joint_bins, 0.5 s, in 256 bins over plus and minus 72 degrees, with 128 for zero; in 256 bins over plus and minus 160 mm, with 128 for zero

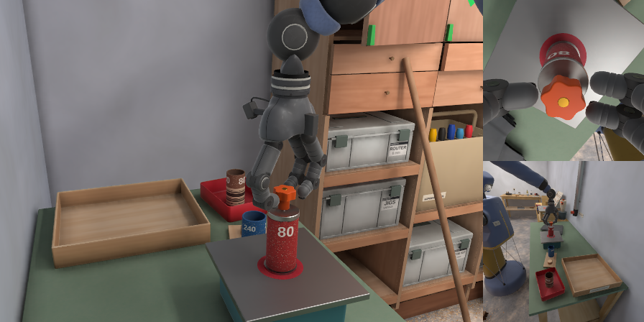R joints 149 10 -135 105 -45 49 -52, 700 0 1038, 0 0 -100, -60 -80 1, 44, tips 0 -34 159, 15 32 160, -15 32 160. Torso joints 467. Camera 727 656 1338, 7 -94 -34, -100 -8 2

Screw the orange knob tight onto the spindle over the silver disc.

136 119 113 129 152 133 38 72 128 128 128 128 128 128 128 128 128 127
